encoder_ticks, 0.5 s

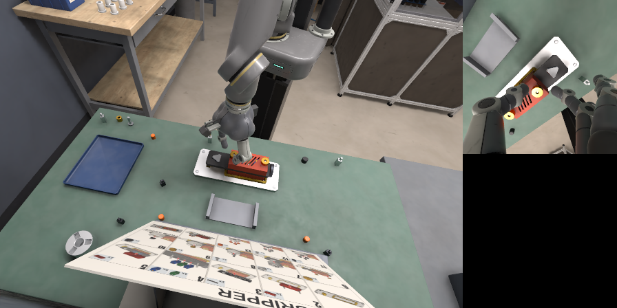R joints -19 25 -8 133 1 26 118, 438 80 109, 1 0 -100, -49 -87 0, 43, tips 0 -34 176, 30 106 170, 0 32 178, -30 107 171. Torso joints 863. Base. Camera 817 231 641, -56 -22 -80, -47 88 9
1828,2333,1959,3558,2065,2343,3385,43,0,-34,176,30,106,170,0,32,178,-30,107,171,863,0,0,2048

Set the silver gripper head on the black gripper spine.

1990,2384,2005,3453,2001,2346,3174,73,0,-49,175,30,124,157,0,47,178,-30,124,158,863,0,0,2048
